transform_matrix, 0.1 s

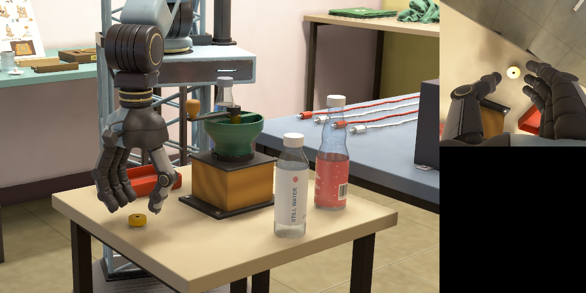R 780 -208 866, 0 0 -100, -68 -74 0, 46, tips 0 -36 176, 30 35 179, 0 34 178, -30 34 179. Camera 2004 -420 1318, -92 28 -27, 28 96 1
matrix: 0.736 -0.677 0.000 0.780 -0.677 -0.736 0.003 -0.208 -0.002 -0.002 -1.000 0.866; gripper: 0.046; thumb: 0.000 -0.036 0.176; index: 0.030 0.035 0.179; middle: 0.000 0.034 0.178; ring: -0.030 0.034 0.179

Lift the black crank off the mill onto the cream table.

matrix: 0.736 -0.676 0.000 0.780 -0.676 -0.736 0.003 -0.207 -0.003 -0.002 -1.000 0.866; gripper: 0.120; thumb: 0.000 -0.081 0.179; index: 0.030 0.100 0.172; middle: 0.000 0.078 0.181; ring: -0.030 0.100 0.172
